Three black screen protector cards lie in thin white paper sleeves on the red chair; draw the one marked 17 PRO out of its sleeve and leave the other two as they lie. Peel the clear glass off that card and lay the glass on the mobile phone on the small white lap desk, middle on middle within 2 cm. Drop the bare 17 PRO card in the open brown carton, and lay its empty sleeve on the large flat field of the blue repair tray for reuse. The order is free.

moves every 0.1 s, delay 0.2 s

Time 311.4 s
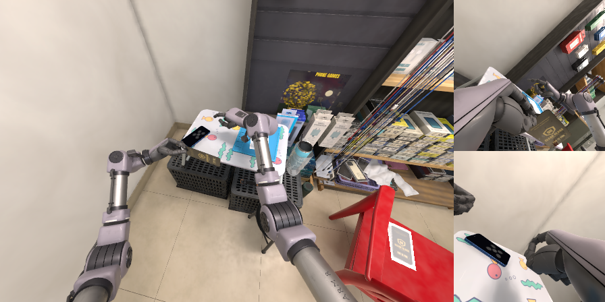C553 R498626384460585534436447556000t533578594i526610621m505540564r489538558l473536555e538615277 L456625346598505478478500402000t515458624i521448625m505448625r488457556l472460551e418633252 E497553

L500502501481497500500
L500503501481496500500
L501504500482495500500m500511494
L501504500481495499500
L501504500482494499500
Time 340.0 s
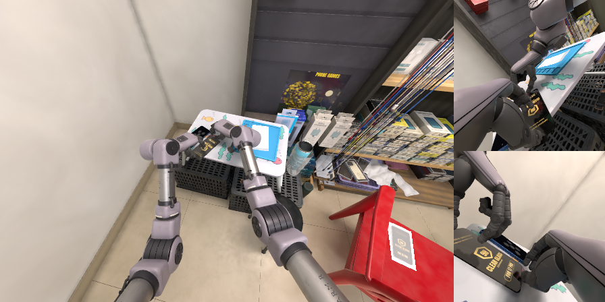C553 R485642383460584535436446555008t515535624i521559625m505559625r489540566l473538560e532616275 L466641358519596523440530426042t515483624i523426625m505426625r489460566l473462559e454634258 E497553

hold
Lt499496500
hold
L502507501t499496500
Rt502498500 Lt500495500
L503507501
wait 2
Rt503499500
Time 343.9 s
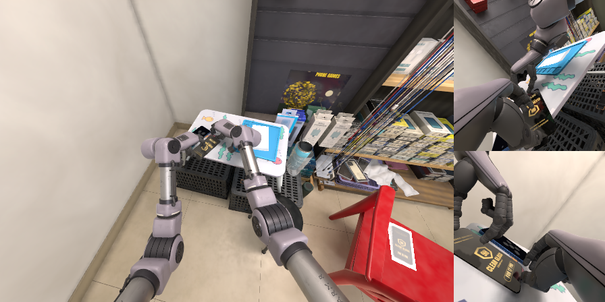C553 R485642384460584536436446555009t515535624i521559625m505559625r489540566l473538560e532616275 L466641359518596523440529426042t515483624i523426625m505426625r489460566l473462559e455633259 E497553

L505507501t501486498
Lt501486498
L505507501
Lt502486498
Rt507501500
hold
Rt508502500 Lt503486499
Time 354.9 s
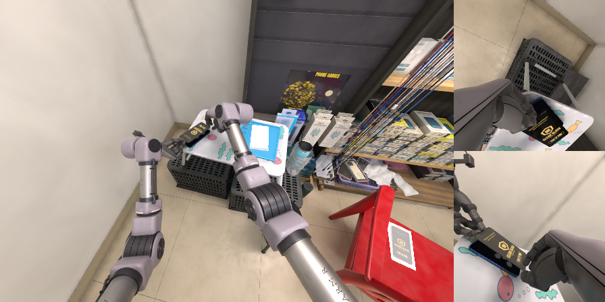C553 R482628385479596520432471567008t515536624i521559625m505559625r489540566l473538560e525596282 L446636368562515577510401511000t515457624i521447626m505448625r488457556l472460551e440632260 E497553

Rt514505500i501514502m500505502r500500501
Rt537521491i504542499m500529507r500499516l500499506
Rt546537476i507566485m500558501r499526547l499508528
Rt532549462i507563473m500573484r494577546l492544543
Rt502549460i504536478m500563470r492597514l484580520
Rt490532474i502514489r493571486l485569497
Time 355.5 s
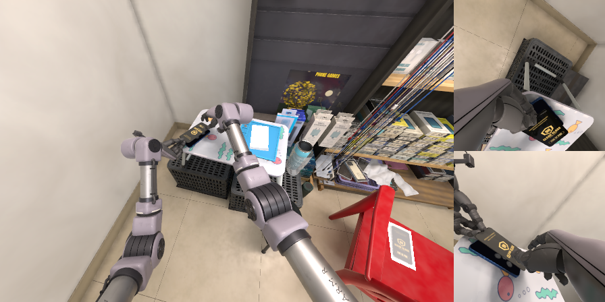C553 R482628385479596520432471567036t569580593i529632608m505630621r485591622l468563602e525596282 L446636368562515577510401511000t516457624i521447626m505448625r488457556l472460551e440633260 E497553

Rt492511491i501506494m500508493
Rt498500502i500500501m500491507r499508493l498509493
Rt496493509i499491508m500443523r502480512l501497503 Lt506469483i499518491
Rt488487514i498479517m500402496r507424512l509458515 Lt506470483i499517491
Rt479482514i497476516m500408454r508401474l516423493 Lt505469483i499518491
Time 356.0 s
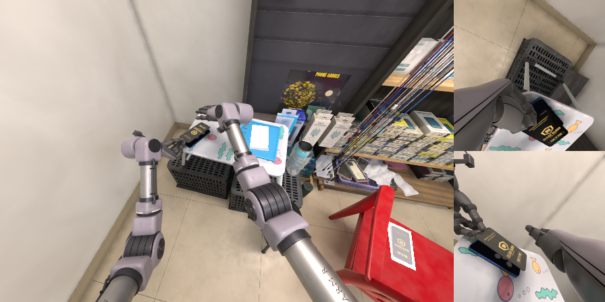C553 R482628385479596520432471567021t559598581i530637604m505631619r481635606l457617591e525596282 L446636368562515577510401511000t516457624i521447626m505448625r488457556l472460551e440633260 E497553

Rt477486508m500451443r505430441l514431459 Lt505470483
Rt485489503i499489505r501476448 Lt505471484
Rt493490499i500496502l501495473
Rt498491499i500497501m500500494r500501494
Rt498491495m500501495l500501496
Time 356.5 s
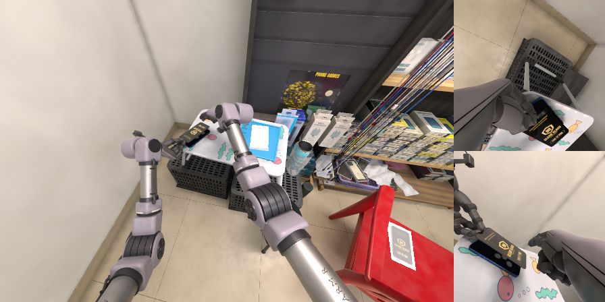C553 R482628385479596520432471567000t535589600i527611621m505539569r489537561l473535559e525596282 L446636368562515577510401511000t516457624i521447626m505448625r488457556l472460551e440633260 E497553

L500501500499500502500t505470484
R500502500t499496499 L500502500499500504500i498519491
R500505500l500500499 L501502500499500505500t505471484
R501509500 L501502500499500506500t505470484
R501512500 L500501500499501505500
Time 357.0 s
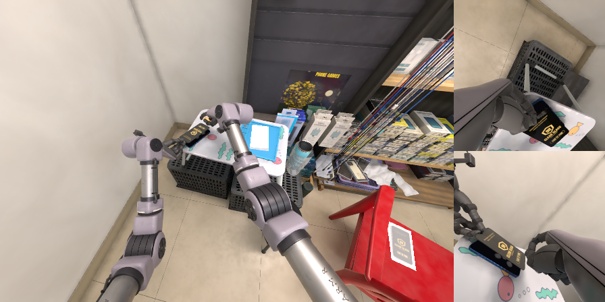C553 R482629385479596520432471567000t532579594i526610621m505540564r489538559l473536555e525596282 L446637368561519577514402513000t516457624i521447626m505448625r488457556l472460551e442632260 E497553

R500516500 L500501500499501504500
R499519500 L500502501499500504500
R500520500 L500502500499500504500
R501519500 L500502500499500503500
R501517500 L500501500499500502500
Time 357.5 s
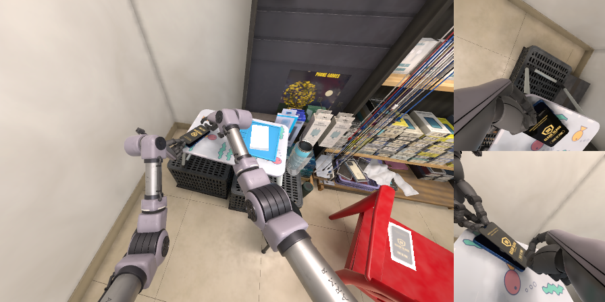C553 R482637385479596520432471567000t532578594i526610621m505540564r489538559l473536554e526597282 L446638368560525576522404514000t516457624i521447626m505448625r488457556l472460551e444631261 E497553

R499515500 L500501500500500502500
R499511500 L500500500
R500506500
R500503500
hold
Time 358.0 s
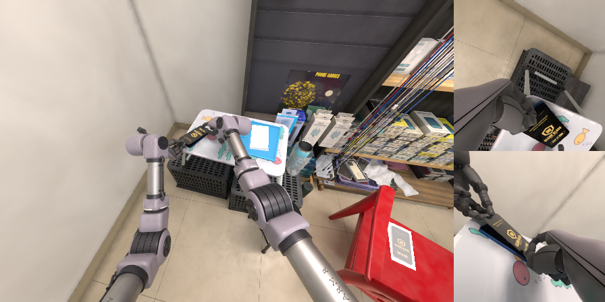C553 R482644385479596520432471567000t532578594i526610621m505540564r489538559l473536554e526597282 L446638368560527576525404514000t516457624i521447626m505448625r488457556l472460551e445631261 E497553

hold
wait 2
R500501500 Lt505469485i498520491
R501503500
R501504501
R501504501
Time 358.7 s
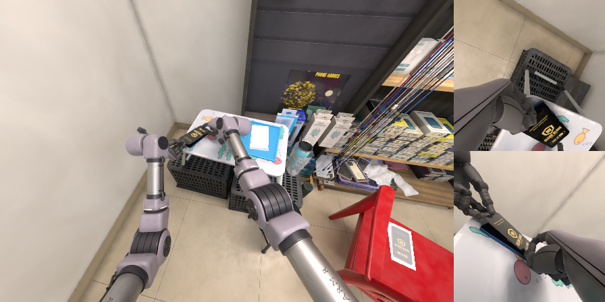C553 R482644385479596520432471567000t532578594i526610621m505540564r489538559l473536554e527597282 L446638368560527576525404514000t515457624i521447626m505448625r488457556l472460551e445631261 E497553

R501503501
hold
R500503500
hold
R500503500
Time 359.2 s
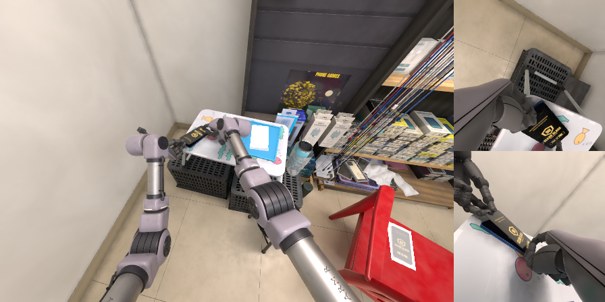C553 R482646385479596520431471567000t532578594i526610621m505540564r489538559l473536554e527595283 L446638368560527576525404514000t515457624i521447626m505448625r488457556l472460551e445631262 E497553

R500502500
R500502500
R500503500
hold
R500500500i500499501
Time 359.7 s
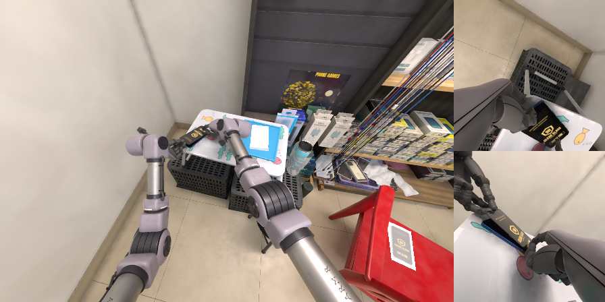C553 R482647385479595521432470567000t532578594i527611621m505540564r489538559l473536554e527594283 L446638368560527576525404514000t515457624i521447626m505448625r488457556l472460551e445631261 E497553

Ri500498501
hold
hold
Ri500498501
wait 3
L499500499
Ri500498501 L498500497
L497500496
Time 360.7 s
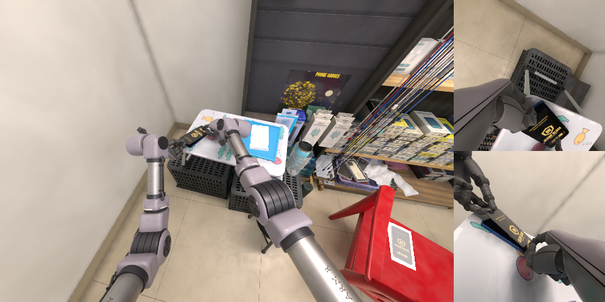C553 R482647385478595521432470567000t532578594i526611621m505540564r489538559l473536554e527594283 L446638368560527576525404514000t515457624i521447626m505448625r488457556l472460551e445631261 E497553

R500501499 L496500495
Ri500499500 L495500494
L495500494
R500501500i500499500 L495500495
Ri500498500 L496500496
